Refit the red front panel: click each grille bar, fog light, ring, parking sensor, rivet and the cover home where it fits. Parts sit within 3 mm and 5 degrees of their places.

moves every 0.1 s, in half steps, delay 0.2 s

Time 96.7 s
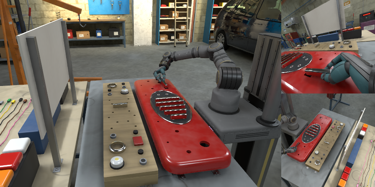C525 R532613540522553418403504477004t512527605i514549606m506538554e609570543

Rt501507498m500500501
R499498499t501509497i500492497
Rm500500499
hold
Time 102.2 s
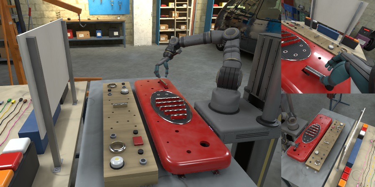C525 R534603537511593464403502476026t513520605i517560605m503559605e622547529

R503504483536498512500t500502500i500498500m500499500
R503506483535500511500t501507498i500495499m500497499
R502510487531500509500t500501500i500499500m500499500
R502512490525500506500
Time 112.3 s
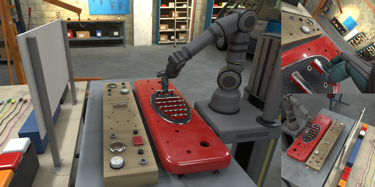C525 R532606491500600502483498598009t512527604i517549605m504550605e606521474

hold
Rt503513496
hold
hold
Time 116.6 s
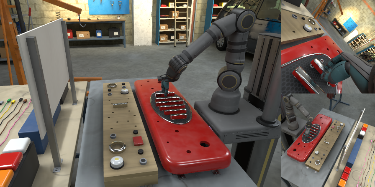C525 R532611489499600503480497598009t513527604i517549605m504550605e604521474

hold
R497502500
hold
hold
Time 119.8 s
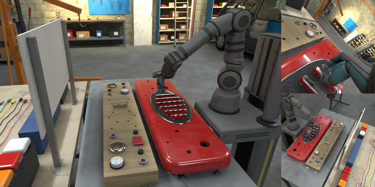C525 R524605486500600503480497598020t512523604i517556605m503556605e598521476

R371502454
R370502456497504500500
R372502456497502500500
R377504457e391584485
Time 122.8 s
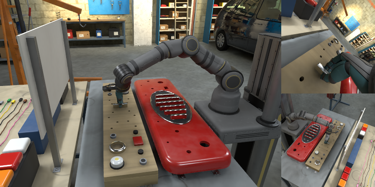C525 R476616469500600500483500599011t513525605i517550606m503549606e552549477

Rt502515495i500492497m500495498
Rt501513496
Rt501513496i499491497m500494498
hold
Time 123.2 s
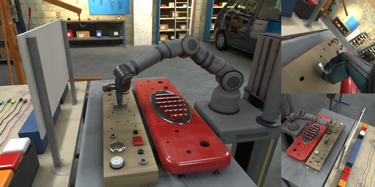C525 R476616469500600500483500599009t513528604i518549605m503550606e552549476

hold
R500488500
R500476500
R500464500
R500458500
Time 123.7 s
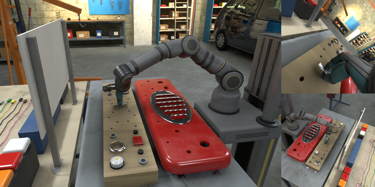C525 R476616469500600500483500599009t513527604i517549605m503549606e552549476

R503450503
R514444509
R539442524
R568450540e564430536
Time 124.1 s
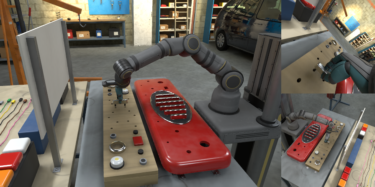C525 R476608469500600500483500599009t513527604i517549605m503549606e554546476

R595464556
R610480566
R619492569
R620498571501502499500
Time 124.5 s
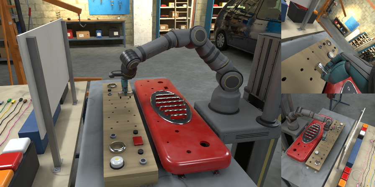C525 R486601475500600500483500599009t513527604i517549605m503549606e566534482

R620500571
R620500571
R620500571501500499500
R617502568
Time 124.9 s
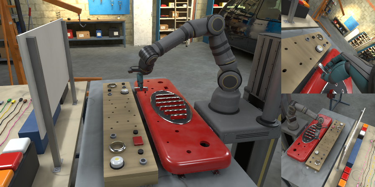C525 R503600485499600501483499599009t513527604i517549605m503549606e580526482

R606506562
R588512552
R560520537
R535522522
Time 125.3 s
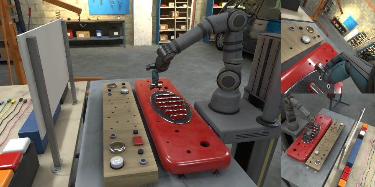C525 R524601497499600501483499599009t513527604i517549605m503549606e604521475

R515520510
hold
R499504501
hold
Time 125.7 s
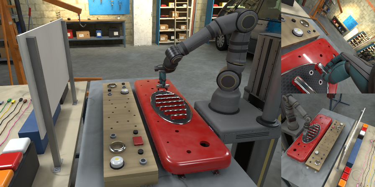C525 R530604500500600501483499599009t513527604i517549605m503549606e607521474

hold
hold
hold
R500502500
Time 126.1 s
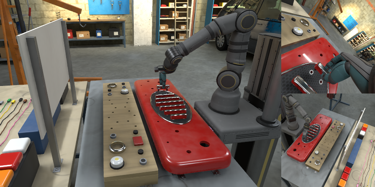C525 R530604500500600501483499599009t513527604i517549605m503549606e606521474

R499506499
R499512496501498499500
R497514494
R499514493501496499500
R500514494
R500514497
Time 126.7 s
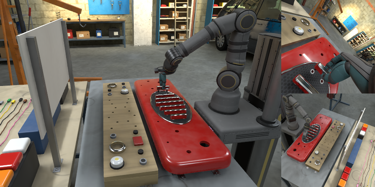C525 R530606499500600502482498598009t513527604i517549605m503549606e605521475

R499514501499498499500
R497514506
R497514508
R497514506
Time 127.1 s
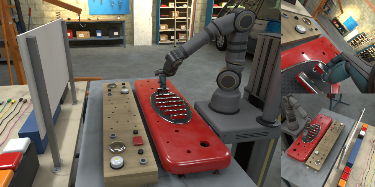C525 R530608499501600502481498598009t513527604i517549605m503549606e604521475

R499512501
R499512499
R499512499
R499510501
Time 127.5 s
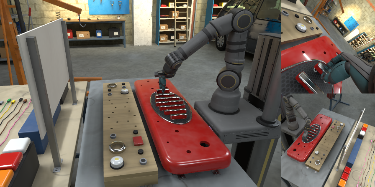C525 R530610500501600501481499598009t513527604i517549605m503549606e603521476

R499506501
hold
hold
R499504501
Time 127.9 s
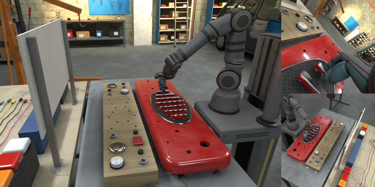C525 R530612499501600501481499598009t513527604i517549605m503549606e601521476

R499508501t503522492i500487495m501491496
R499512501t504530486i499481491m501488494
R499516501t504531485i499481491
R497518500i498481491m500488494
R497520500
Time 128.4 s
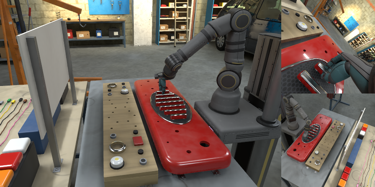C525 R530612500501600501481499598008t513528604i519548605m504548605e601521476

Rt505531485
R499518501t505530485i500480490
hold
hold
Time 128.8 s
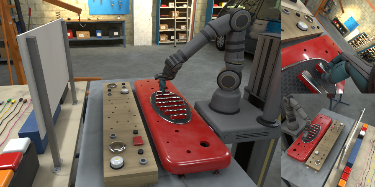C525 R530613499500600502481498598008t512528604i516548605m503548605e600521477

hold
R497510500t503524490i498485493m501491496
R497502500t501509498i499495498m500497499
R497498500t500499500i499501500m500501500
R497496500i499501500
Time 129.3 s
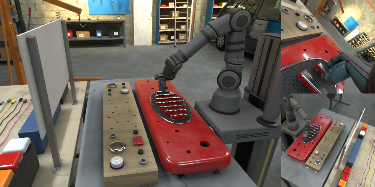C525 R530613500501600502481499598008t513527604i520548605m504548605e601521477

Rt500499500i500502500m500502500
R499496501t500498500i500502500m500502500
R499496501t500496500i501504500m500504500
R499490501t500497500i500502500m500502500
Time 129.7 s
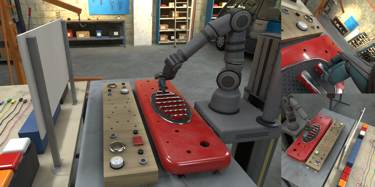C525 R530612499501600501481499598013t512525604i519551605m504551605e601521476

R499476499t500493500i500508500m500508500
R495460491t500489500i499512500m500513500
R484458463500494500500t500486500i499516500m500516500
R472466430500486500500i499512500m500512500
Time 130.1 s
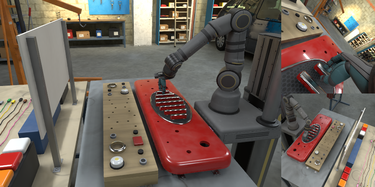C525 R530611500501600501481499598021t512521604i519554605m503554605e602521476

R464480404501472499500
R462492396500460500500
R460498394500452500500
R462500396497450500500
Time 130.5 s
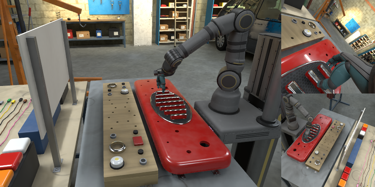C525 R526605491501600502475498597050t512508604i518570605m503570605e603521475

R459500396499450499500
R460500397499448499500
R460500397500448500500
R462500396499448501500
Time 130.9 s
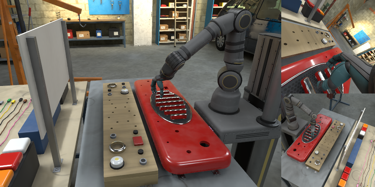C525 R519605472501600502448499585051t512507604i518571605m503571605e599521475

R462500396499450501500
R460500397497450500500
R460500397497448500500e446510507
R460500397497448500500e443514507
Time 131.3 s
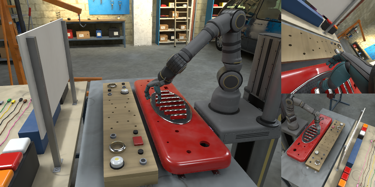C525 R513605456500600502426499567051t512507604i518571605m503571605e593522476

R460500397497448500500
R461500399497450500500
R461500399500450500500
R462500396499448501500
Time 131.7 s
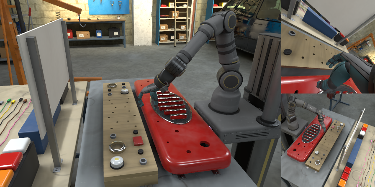C525 R508605441500600502411499546051t512507604i518571605m503571605e586524477

R460500397499448501500
R460500397497448500500
R461500399497448500500
R460500397497448500500
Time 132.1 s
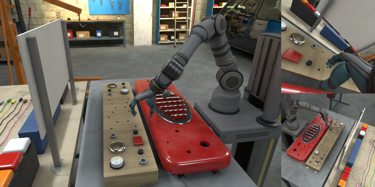C525 R502605424500600502402500520051t512507604i518571605m503571605e576528476

R460500397499448501500
R460500397499450501500e436558476
R460500397499450501500
R460500397497450500500
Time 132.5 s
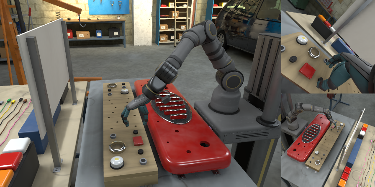C525 R495605408500600501400500491051t512507604i518571605m503571605e566534473

R459498396497452500500
R459500393497456500500
R460508397499470501500
R463518406
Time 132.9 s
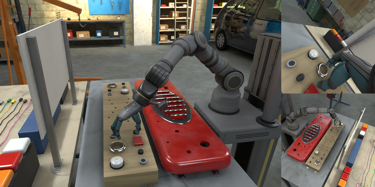C525 R489605391500600501406500465051t512507604i518571605m503571605e556545467

R473526431
R484530457
R493522481
hold
